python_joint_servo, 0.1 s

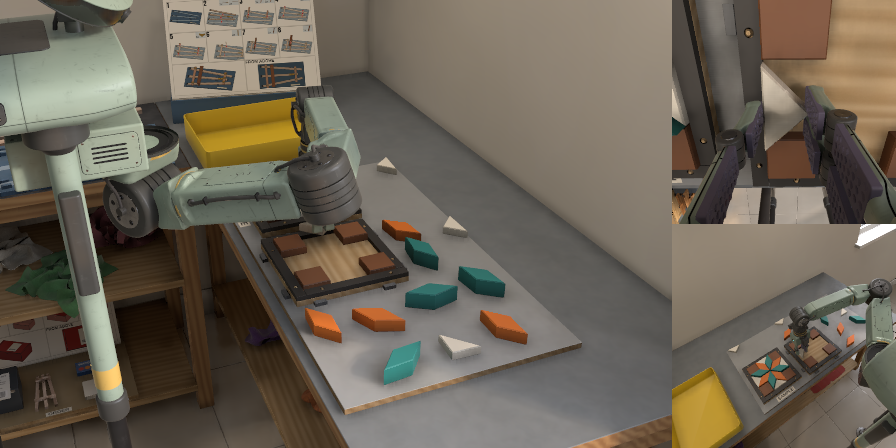R joints 54 105 -81 131 -73 87 78, 569 84 78, 0 -1 -100, 0 -100 1, 32. Torso joints 618. Base. Camera 88 -1290 886, 31 81 -49, 93 -36 -1
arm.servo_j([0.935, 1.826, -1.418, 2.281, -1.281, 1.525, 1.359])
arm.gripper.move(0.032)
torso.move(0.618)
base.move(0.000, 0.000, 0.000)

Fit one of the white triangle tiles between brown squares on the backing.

arm.servo_j([0.937, 1.825, -1.419, 2.283, -1.283, 1.524, 1.360])
arm.gripper.move(0.023)
